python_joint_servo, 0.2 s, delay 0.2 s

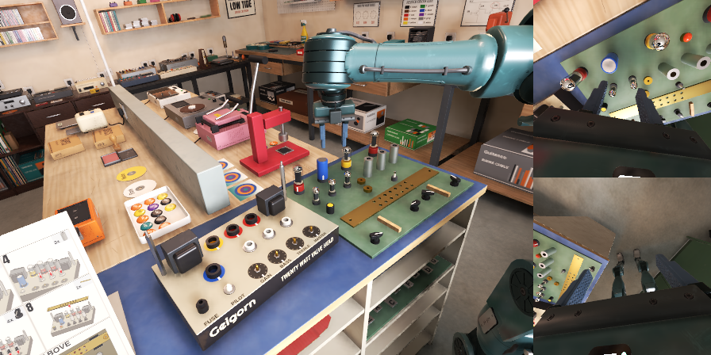R joints 102 12 -85 79 -80 99 -112, 481 -10 324, 0 0 -100, 0 -100 0, 110. L joints 23 96 -38 98 93 -75 14, 348 537 153, 0 0 -100, 17 -99 0, 50. Torso joints 500. Base. Camera -475 520 542, 82 24 -52, 21 -97 -12
right.servo_j([1.776, 0.217, -1.483, 1.375, -1.398, 1.736, -1.959])
right.gripper.move(0.110)
left.servo_j([0.403, 1.671, -0.661, 1.704, 1.632, -1.307, 0.242])
left.gripper.move(0.050)
torso.move(0.500)
base.move(0.000, 0.000, 0.000)

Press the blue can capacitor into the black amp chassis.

left.servo_j([0.384, 1.559, -0.661, 1.531, 1.562, -1.286, 0.158])
